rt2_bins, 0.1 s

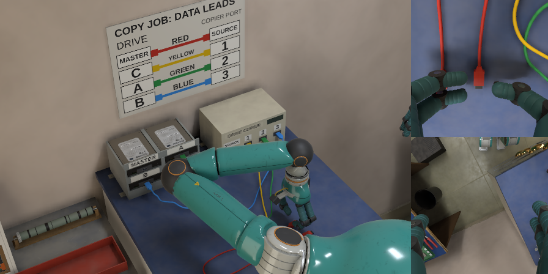R 334 -164 324, 0 0 -100, 0 100 0, 126, tips 0 -75 146, 12 74 147, -12 74 147. L 344 162 22, 0 1 -100, 87 50 0, 27, tips 0 23 129, 12 -21 130, -12 -21 131. Base. Camera -852 406 1290, 78 -1 -63, -4 -100 -4

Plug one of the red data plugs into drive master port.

0 128 128 128 128 128 128 0 128 128 128 128 128 128 128 128 128 128 128 123 128 128 128 211 128 128 128 128 128 128 128 128 128 128 128 128
